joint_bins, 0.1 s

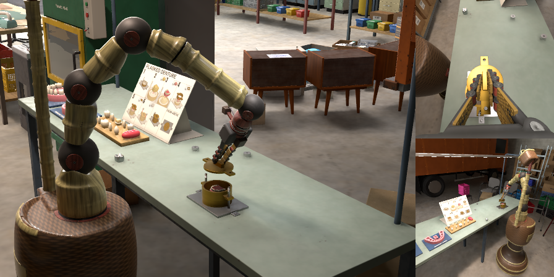R joints 28 7 28 92 30 77 41, 492 -96 1017, -7 59 -80, 99 12 0, 13. Torso joints 149. Base. Camera -428 -1745 1786, 44 83 -35, 88 -47 0

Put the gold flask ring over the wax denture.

129 131 129 127 128 126 126 1 128 128 128 128
